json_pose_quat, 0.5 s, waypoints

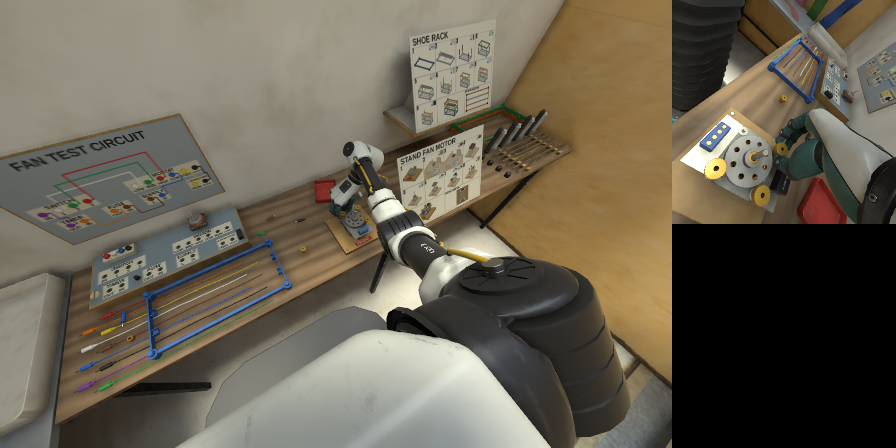R 491 -310 893, 1 0 -100, -6 100 0, 13, tips 16 34 124, 24 64 126, 6 62 125, -10 41 58, -21 40 52. Base. Head -29 55. Camera 54 -37 1553, 50 -28 -82, -49 -87 0
{"arm": {"position": [0.491, -0.310, 0.893], "rotation": [0.003, -0.029, 1.000, -0.002], "gripper": 0.013, "thumb": [0.016, 0.034, 0.124], "index": [0.024, 0.064, 0.126], "middle": [0.006, 0.062, 0.125], "ring": [-0.010, 0.041, 0.058], "little": [-0.021, 0.040, 0.052]}, "base": [0.000, 0.000, 0.000], "head": [-0.507, 0.958]}

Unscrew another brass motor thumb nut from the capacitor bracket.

{"arm": {"position": [0.490, -0.310, 0.897], "rotation": [0.001, -0.165, 0.986, -0.004], "gripper": 0.000, "thumb": [0.016, 0.053, 0.116], "index": [0.022, 0.051, 0.120], "middle": [0.006, 0.053, 0.121], "ring": [-0.010, 0.042, 0.057]}}
